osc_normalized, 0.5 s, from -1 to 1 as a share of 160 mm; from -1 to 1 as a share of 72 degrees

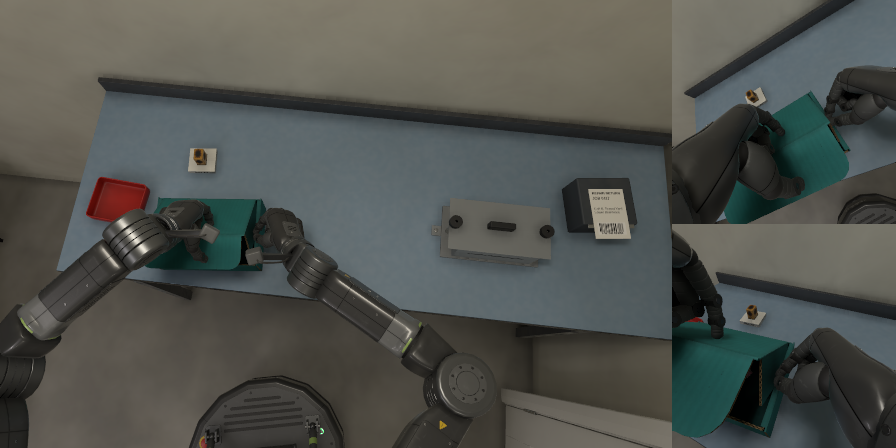R 576 -119 101, 7 58 -81, 99 -11 0, 0, tips 15 42 124, 16 54 126, 6 43 68, -10 42 61, -21 40 55. L 556 -29 173, -26 -11 -96, -96 11 25, 43, tips 15 -7 124, 16 -86 125, 7 -43 74, -10 -40 66, -22 -39 60. Base. Camera 316 -262 1050, 27 -2 -96, -9 -100 0

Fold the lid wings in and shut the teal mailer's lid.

[-0.001, -0.002, -0.083, 0.000, 0.000, 0.000, 1.00, 0.006, 0.033, -0.012, 0.007, -0.035, -0.014, 0.000, 0.000, 0.000, 0.000, 0.000, 0.000, 0.000, 0.000, 0.000, -0.002, 0.000, -0.054, -0.022, -0.185, 0.001, 0.61, 0.000, -0.088, -0.006, 0.003, 0.085, -0.007, 0.000, 0.000, -0.015, 0.000, -0.001, -0.025, 0.006, 0.000, -0.020, 0.000, 0.000, 0.000]
